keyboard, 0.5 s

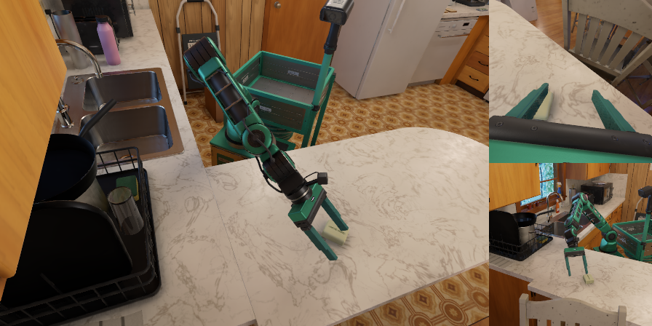R 294 673 403, 66 64 -40, -51 0 -86, 98. Camera 752, 3 69 72, 100 -5 0

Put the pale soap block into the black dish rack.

> d11 f17 w65 i1 j1 x12
